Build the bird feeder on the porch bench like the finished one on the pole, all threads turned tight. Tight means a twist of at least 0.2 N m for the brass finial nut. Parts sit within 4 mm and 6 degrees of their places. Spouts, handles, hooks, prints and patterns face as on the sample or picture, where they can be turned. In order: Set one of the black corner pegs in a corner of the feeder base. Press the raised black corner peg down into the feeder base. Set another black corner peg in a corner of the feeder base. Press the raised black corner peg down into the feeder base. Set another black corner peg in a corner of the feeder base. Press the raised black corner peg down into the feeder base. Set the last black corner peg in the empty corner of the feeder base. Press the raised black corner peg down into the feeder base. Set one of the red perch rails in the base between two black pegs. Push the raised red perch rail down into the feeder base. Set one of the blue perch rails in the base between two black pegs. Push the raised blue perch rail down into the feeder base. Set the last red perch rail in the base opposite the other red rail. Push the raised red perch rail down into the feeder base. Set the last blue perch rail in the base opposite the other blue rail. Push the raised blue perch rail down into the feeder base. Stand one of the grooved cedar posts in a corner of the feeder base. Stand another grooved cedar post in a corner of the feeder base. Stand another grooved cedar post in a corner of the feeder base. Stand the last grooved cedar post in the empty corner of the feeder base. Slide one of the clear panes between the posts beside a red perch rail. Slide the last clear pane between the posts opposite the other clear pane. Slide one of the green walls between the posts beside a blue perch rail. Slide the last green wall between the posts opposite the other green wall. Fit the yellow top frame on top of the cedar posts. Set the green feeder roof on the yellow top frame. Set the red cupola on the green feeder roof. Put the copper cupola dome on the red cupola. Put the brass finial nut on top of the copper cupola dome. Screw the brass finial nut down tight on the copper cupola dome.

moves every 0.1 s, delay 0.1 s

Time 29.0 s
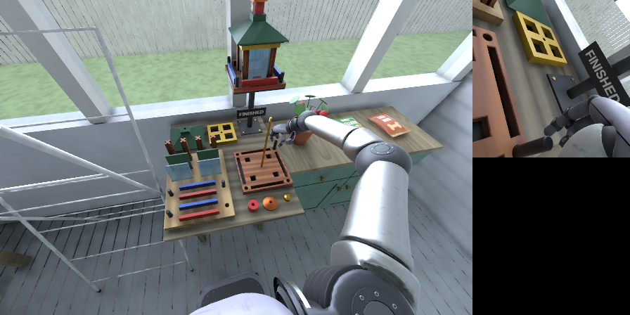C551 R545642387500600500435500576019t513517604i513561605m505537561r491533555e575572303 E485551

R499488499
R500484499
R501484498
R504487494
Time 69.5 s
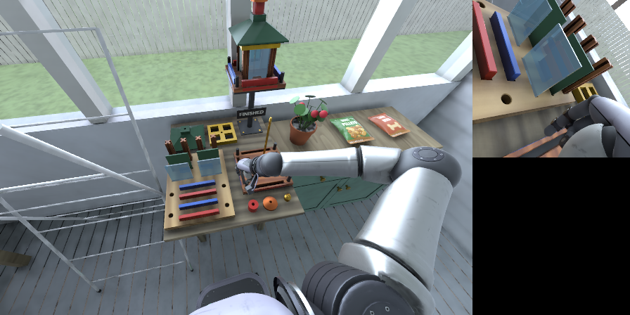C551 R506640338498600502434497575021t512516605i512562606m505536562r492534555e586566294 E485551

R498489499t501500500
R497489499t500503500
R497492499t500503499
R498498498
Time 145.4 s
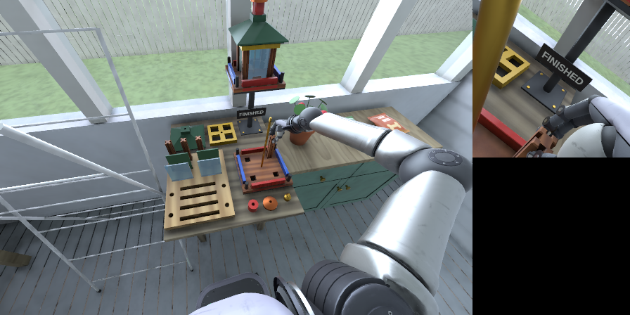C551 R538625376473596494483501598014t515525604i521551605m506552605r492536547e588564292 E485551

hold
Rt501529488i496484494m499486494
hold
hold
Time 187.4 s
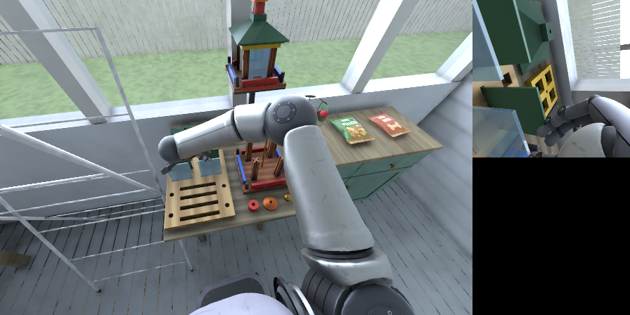C551 R473622350549587509481500598016t512525605i520554606m506553605r492534555e523549310 E485551

hold
R499506499
R499513499
R499518499
R499517499e497511503
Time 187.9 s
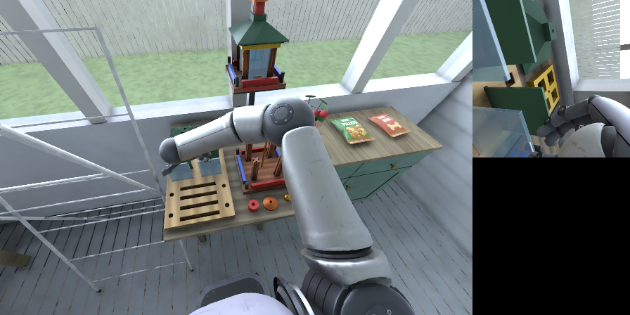C551 R473625350549587509481500598016t512525605i520554606m506553605r492534555e523550310 E485551

R500512499e499509503
hold
hold
Rt500505500i500495500m500497501
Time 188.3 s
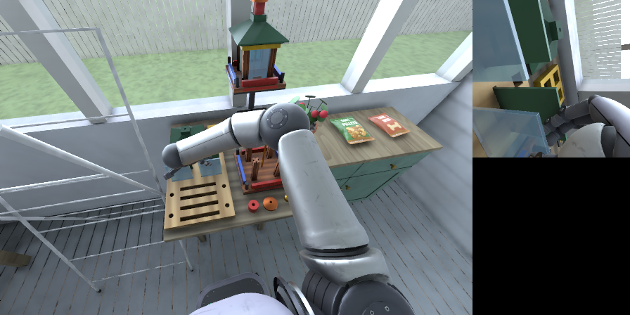C551 R473629350549587509481500598016t512525605i520554606m506553605r492534556e522554311 E485551

Ri500494500m500496501
Rt500505500i500493500m500495500
Rt500505500i500493500m500494500
Rt500505500i500493500m500494500
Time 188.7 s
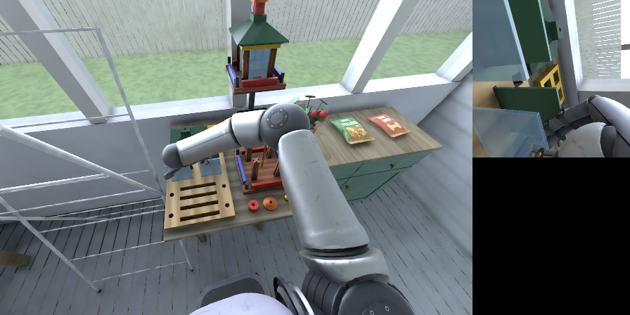C551 R473629350549587509481500598006t513530605i520548606m506549606r492534556e522554311 E485551

Rt500505500m500494500
Rt501508497i499493498m499496498
Rt503524489i497488495m499491494r500500498
Rt506537477i495482490m498485489
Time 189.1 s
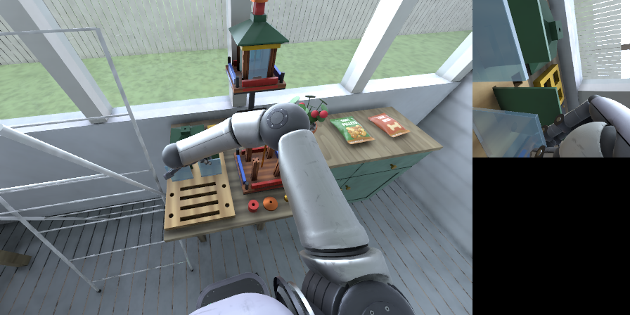C551 R473629350549587509481500598001t512530605i521544606m506544606r492534555e522554311 E485551

Rt506539474i493480489m498484489r500500497
R499498499t506539475i492478488m497483489
R499493499m498482489r500500498
R500485499r500500498
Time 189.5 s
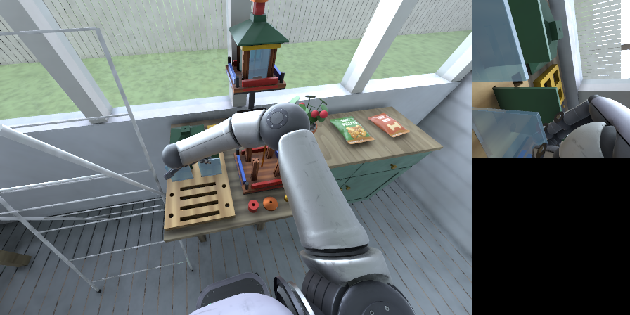C551 R473629350549587509481500598000t513533604i521544606m506544605r492534552e522554311 E485551

R504474499r500500498
R509464500
R518456504r500500498e526477495
R527452507e535476494
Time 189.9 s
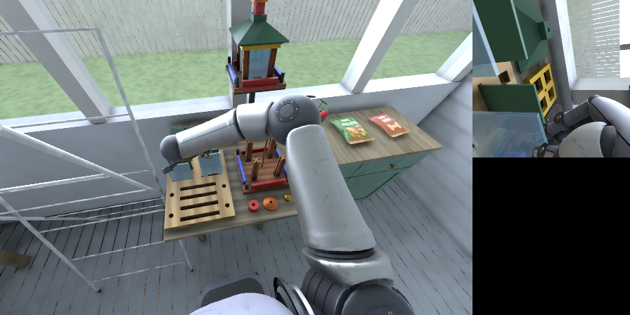C551 R475620351549587510481500598000t512533604i521543606m505545605r492534550e525549310 E485551

R536451509501499500500e542476492
R540452510r500501498e544477489
R543455512e544481487
R544458514e544486486
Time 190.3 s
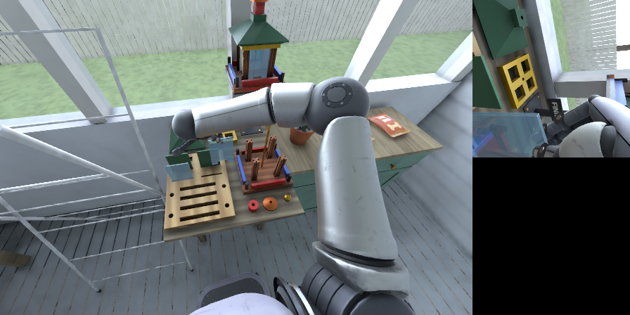C551 R487603354548587511480499598000t512533604i521543606m505545605r492534548e538540307 E485551

R546462517501500499500e543490486
R547465520r500501499e541495486
R549469523501499500500
R549474525
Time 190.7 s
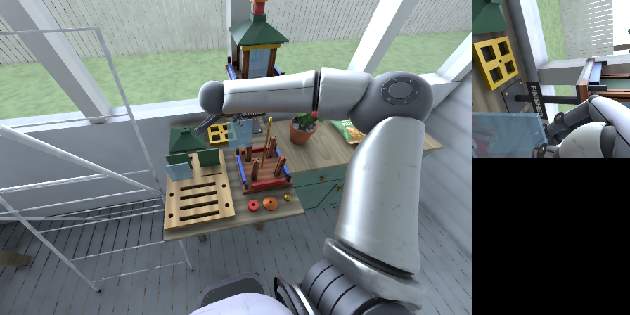C551 R504589361549587512479498598000t512533604i521543606m505545605r492535547e554536302 E485551

R546483525
R541493524
R530507519501500499500
R519517513e512513502
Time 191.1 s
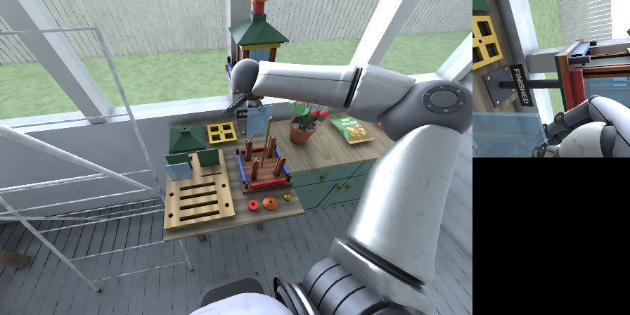C551 R520584370548587512479498598000t512533604i521543606m505545605r492536547e565537298 E485551

R509521506
R503518502
R500511499
hold
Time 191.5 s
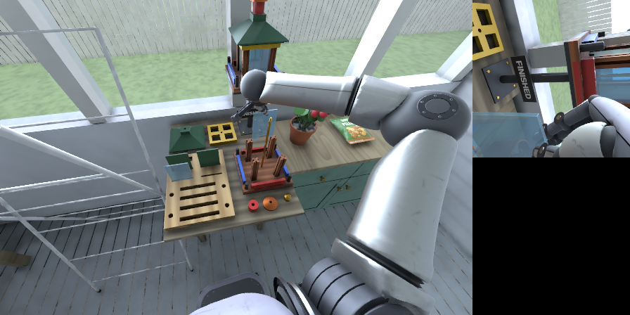C551 R524591373549586513479498598000t512533604i521543606m505545605r492536547e568541299 E485551

hold
hold
R500499499502502501500
R499498499504503502500
R499498499506504502500t508538474i492477487r500501500
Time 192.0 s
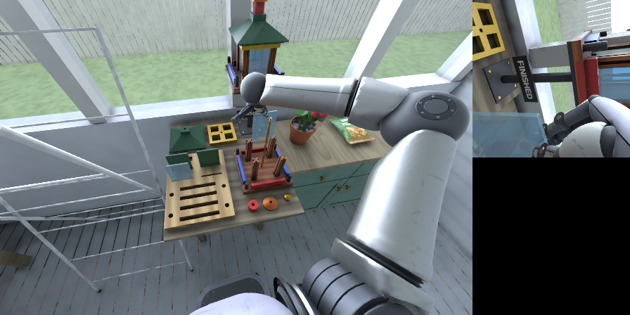C551 R524592373549586513479497598000t512533604i521543606m505545605r492536547e568541299 E485551

R499499498505504502500
R499499498504502501500
hold
hold
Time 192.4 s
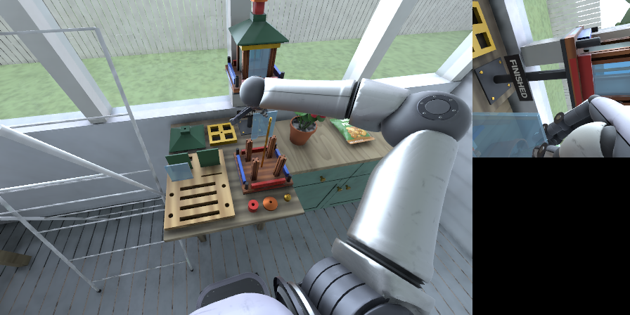C551 R524592373547587516484491598000t512533604i521543606m505545605r492536547e568541299 E485551

hold
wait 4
R499500498
R499501498501500500500
R499503498
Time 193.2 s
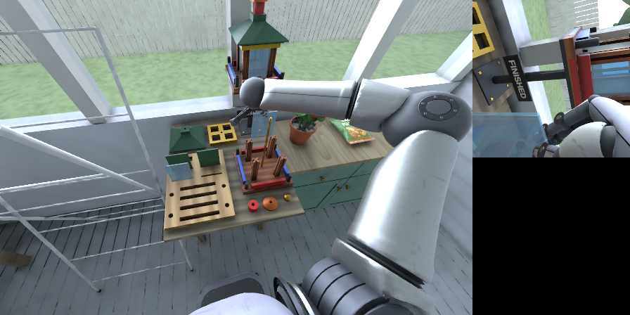C551 R524592373547587517483490598000t512533604i521543606m505545605r492537547e568541299 E485551

R499503499
R499503499
R499503499
R499503499
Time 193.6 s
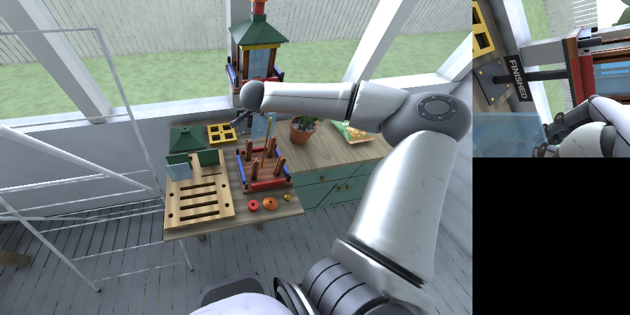C551 R524593372547587517483489598000t512533604i521543606m505545605r492537547e568542299 E485551

R499504499
R499504499
hold
hold
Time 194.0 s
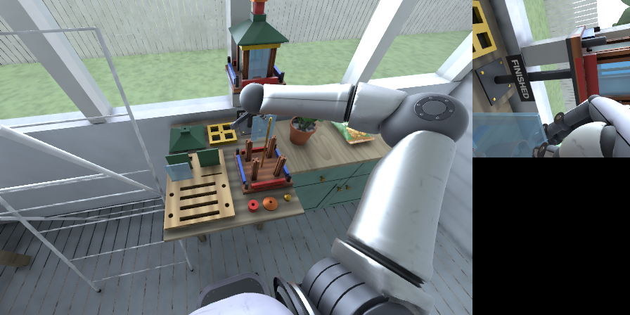C551 R524595372547587517483489598000t512533604i521543606m505545605r492537547e568542299 E485551

hold
R500505499
R500513499
R499526499t509538475i492476486m498481488
R499537499e498514508
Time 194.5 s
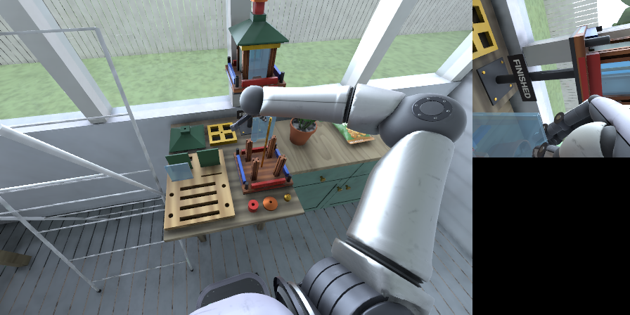C551 R524597373547587517483489598000t512533604i521543606m505545605r492537547e568543300 E485551

R499545499e497518510
R500548499e496520511
R500544499
R499538499
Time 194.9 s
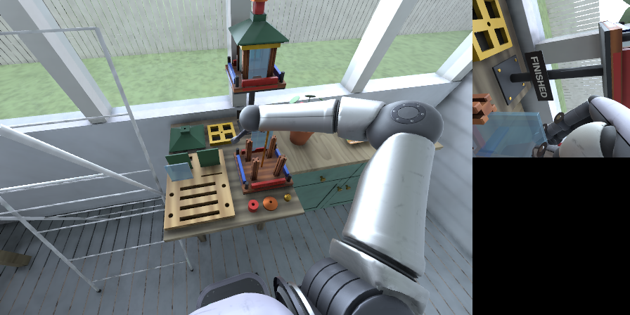C551 R524612373547587517483489598000t513533604i521543606m506545605r492537547e567548303 E485551

R499527498
R499518498t506530484i494481491m498486492
R499509499t502511496i498493497m499495497
Rt500499500i500501500m500501500
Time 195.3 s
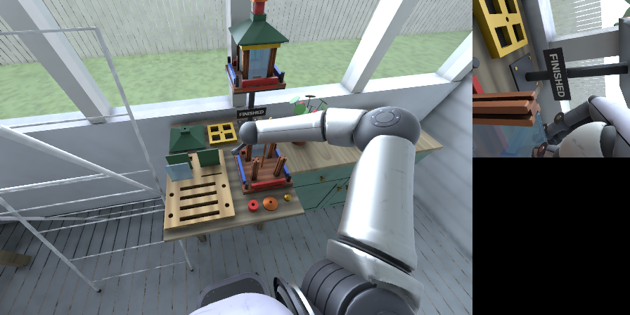C551 R524623372547587517483489598000t513533604i521544606m506545605r492537547e565553306 E485551

Rt500498500i500503500m500502500
Rt501497500i500503500m500503500
Rt501497500i500504500m500504500
Rt501493500i499509500m499507500r500499504
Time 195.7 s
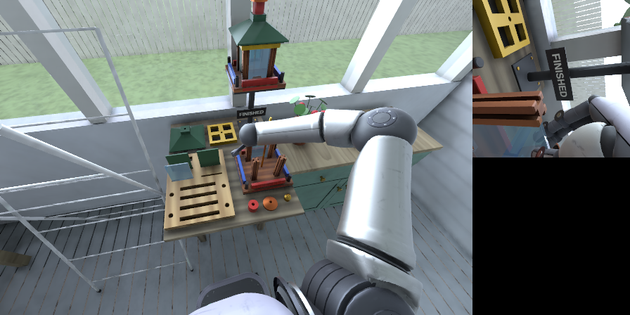C551 R524625373547587517483489598004t512530604i521546606m506547606r492537547e565553306 E485551

Rt500495500i499507500r500497505
Rt500497500i499505499m500503500r500498506
Ri500501499r500499505
R500498499
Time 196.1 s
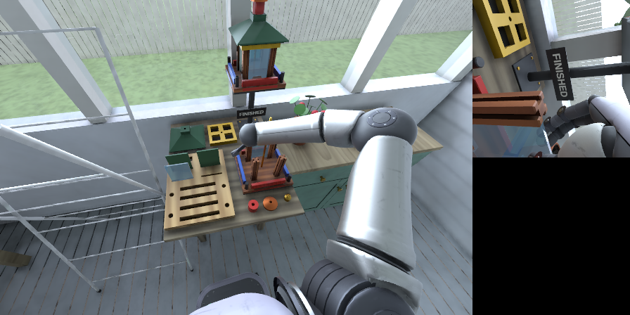C551 R524625372547587517483489598016t513525605i520554606m505554606r492534551e565553306 E485551

R500492499r500500502
R498485499
R492477499r500500501
R484473499
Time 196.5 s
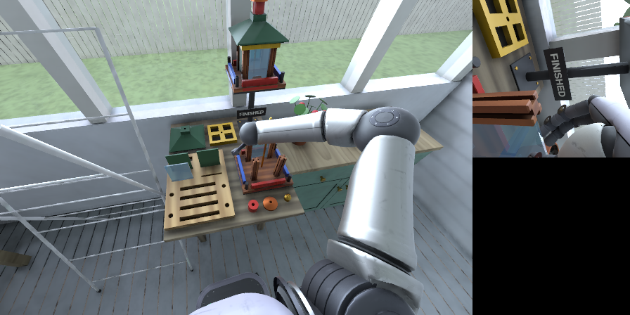C551 R524622372547587517483489598016t513525605i520554605m506554606r492534555e565552305 E485551

R470470498500500501500e484489503
R457470497499500503500e476490506
R447472495498499507500e473490506
R443477493496499512500e474493506
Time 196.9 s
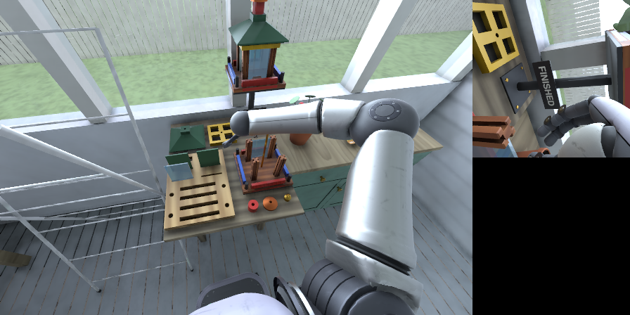C551 R515613372546587517484489598016t513525605i520554605m506554606r492534555e560548306 E485551

R441484489495498515500e476497506
R442491486495498516500e477500506
R443500481494498516500e479504506
R445507477494498517500e480508507
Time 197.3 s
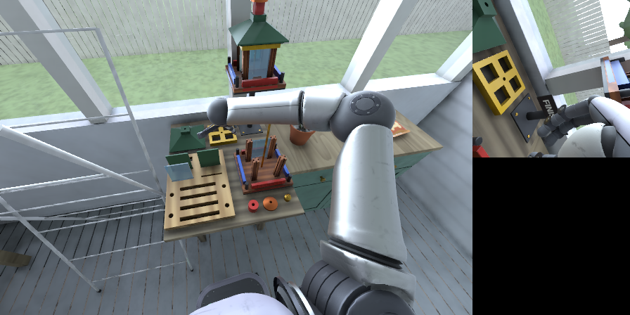C551 R495607369531594513483492598016t513525605i520554605m506554606r492534555e551546308 E485551

R447514474494498517500
R449519472495499517500
R450521471495499517500
R450520471494498517500e483514506
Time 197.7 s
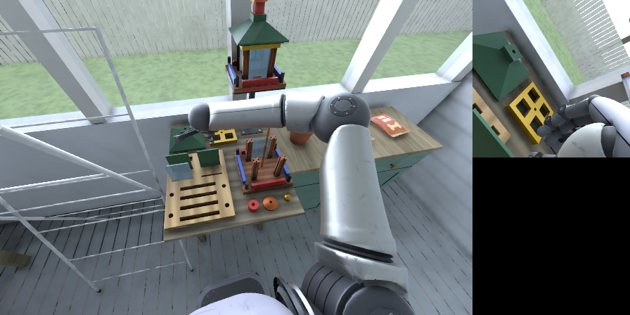C551 R475611360511599506483496598016t513525605i520554605m506554606r492534555e544549310 E485551

R450517471494498517500e482516506
R451514473495498516500e480518506
R455511476496499512500
R460509480497499508500
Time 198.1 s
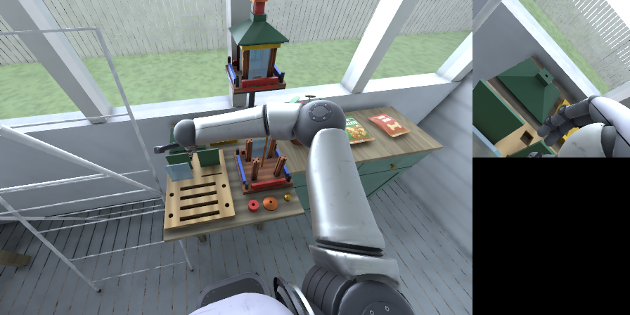C551 R457618350490600499481499598016t513525605i520554605m506554606r492534555e537554312 E485551

R471508486
R482508491
R493506496
R498503498
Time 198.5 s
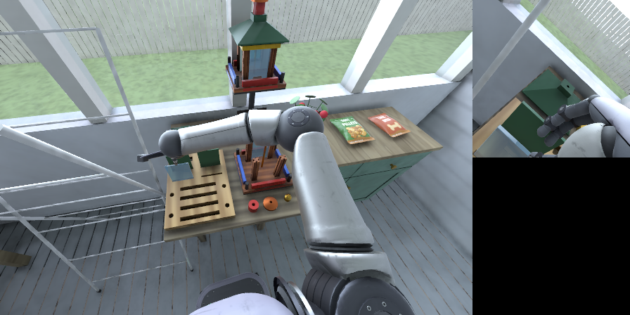C551 R445621345483599496481500598016t513525605i520554605m506554606r492534555e530557313 E485551

hold
hold
R499506499
R499513499
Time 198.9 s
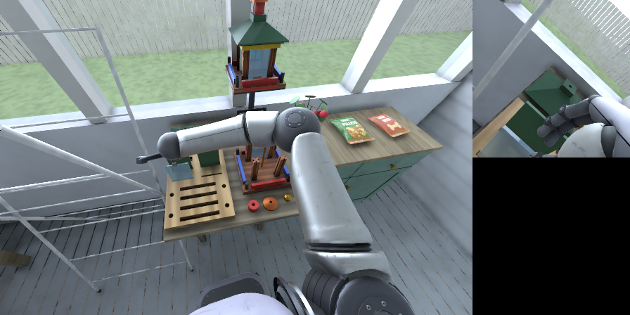C551 R444622344483599497481500598016t513525605i520554605m506554606r492534555e529558313 E485551

R500518499
R500517500
R500511500
hold
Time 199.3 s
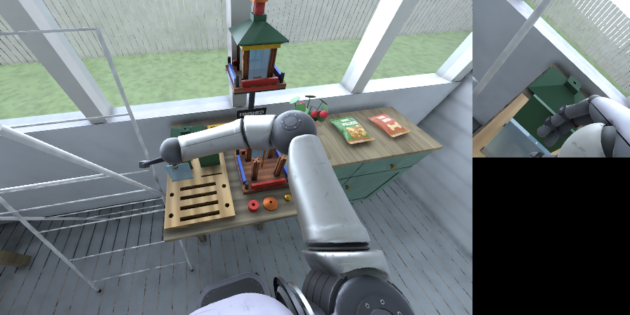C551 R444628344483599496481500598016t513525605i520554605m506554606r492534555e528560313 E485551

R500501499
Rt500504500i500497500m500495500
Rt500505500i500496500m500494500
Rt500505500i500496500m500494500
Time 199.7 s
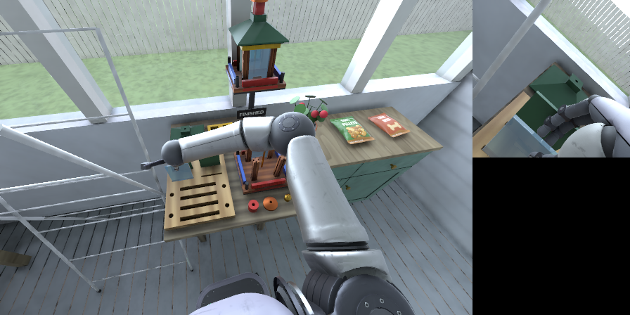C551 R444629345483599497480500598015t513525605i520553605m506553606r492534555e528561313 E485551

Rt500505500i500496500m500494499
Rt500505500i500496500m500494500
Rt500505500i500496500
Rt500500499i500495500m499500499
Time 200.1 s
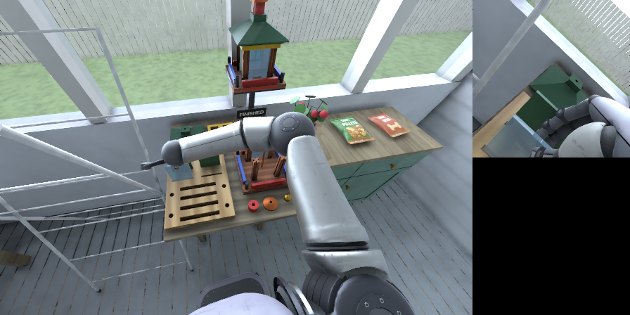C551 R444629344483599496481500598004t513530605i520548605m506546606r492534555e528561313 E485551

Rt500500499i500495500m499500499
Rt500510497i499497499m499494497
Rt502526490i497491496m499486494r500500498
Rt505538478i496485491m498481489
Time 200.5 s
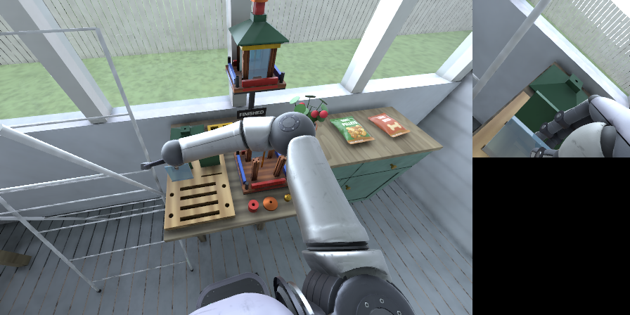C551 R444629345483599497481500598002t513530605i520544606m505545605r492534555e528561313 E485551

Rt506540475i496482490m498479487r500500497
R499498499m499479486
R499493499i497482490r500500498
R500485499r500500498e504497500
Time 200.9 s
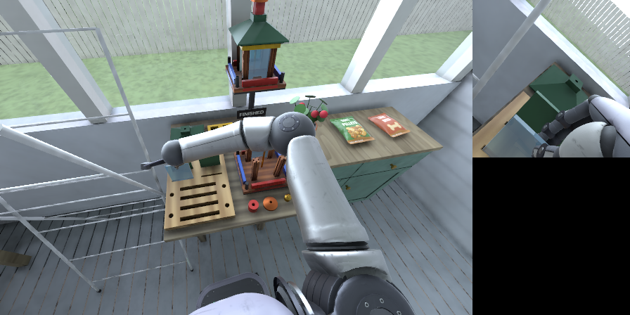C551 R444629344483599497480500598000t512533604i518544605m505544606r492534553e528561313 E485551

R505474498r500500498
R512465497
R525459496i496483491r500500498
R537458495
